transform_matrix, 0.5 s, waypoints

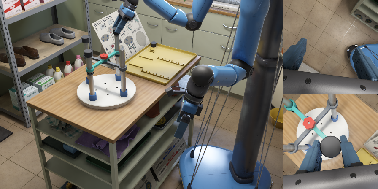R 594 -241 333, 53 13 -84, 25 -97 0, 39. L 379 450 231, 30 4 -95, -24 -96 -12, 94. Base. Camera 595 1431 1047, -6 -83 -56, -100 8 -1
right matrix: 0.813 0.251 0.525 0.594 0.212 -0.968 0.134 -0.241 0.542 0.003 -0.840 0.333; gripper: 0.039
left matrix: 0.921 -0.245 0.302 0.379 -0.269 -0.962 0.041 0.450 0.281 -0.119 -0.952 0.231; gripper: 0.094
base: 0.000 0.000 0.000

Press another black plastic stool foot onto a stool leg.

right matrix: 0.813 0.251 0.525 0.594 0.208 -0.968 0.142 -0.242 0.543 -0.006 -0.839 0.312; gripper: 0.001
